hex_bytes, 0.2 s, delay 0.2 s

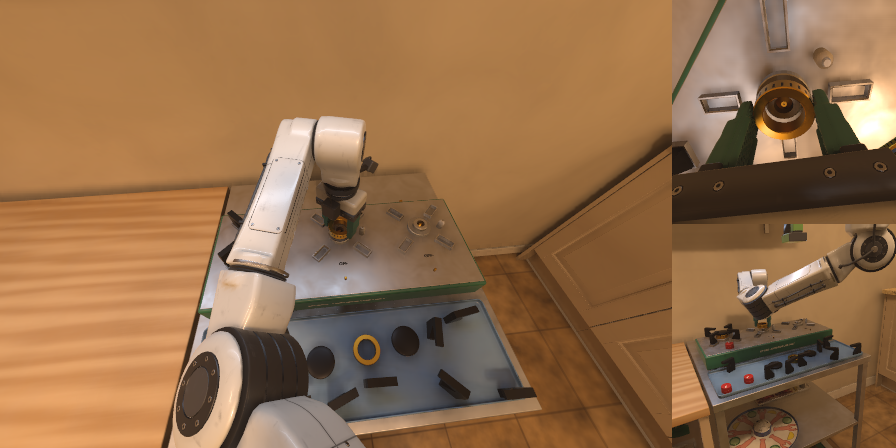R 10 437 314, 0 100 0, 83 0 -56, 55. Base. Head 10 54. Camera 1328, 0 81 59, 100 0 0

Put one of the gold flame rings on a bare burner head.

8087FF85C800800800858800800800800800
